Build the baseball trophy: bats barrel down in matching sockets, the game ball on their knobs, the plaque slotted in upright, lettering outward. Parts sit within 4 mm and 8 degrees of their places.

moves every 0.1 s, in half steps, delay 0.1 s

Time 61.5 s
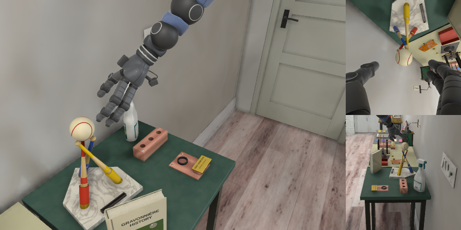C534 R452604413433572479531500405124t500426677i515573678m485573678e575453443

R507498508 B500500504
R507496506501502502500 B500500504
R506496504 B500500503
R506496504 B500500502
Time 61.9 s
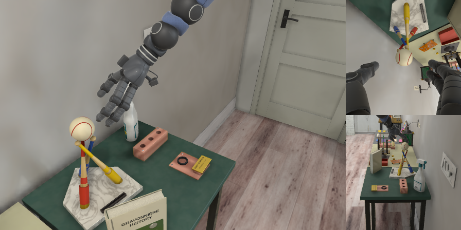C534 R452604413433571479531500405124t500426677i515573678m485573678e575453442

R506498504 B500500502
R506498504
R504498500500502500500 B500500502
R504498500
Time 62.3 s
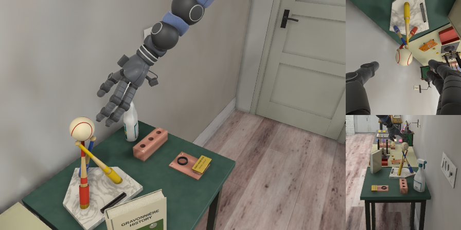C534 R452604413433571479531500405124t500426677i515573678m485573678e574452442

hold
hold
hold
R512506504500502494500
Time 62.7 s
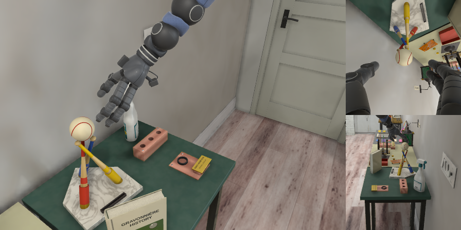C534 R452604413433571479530500405124t500426677i515573678m485573678e574452442

R524518507499504486500
R535530512497508477500
R543538517496510469500
R549542521497510467500
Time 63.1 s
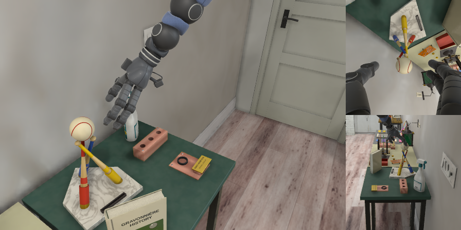C534 R458609415442579480526495404124t500426677i515573678m485573678e572450440

R549546521497510467500
R549548521497512465500
R551548521496512463500
R551546521497510465500
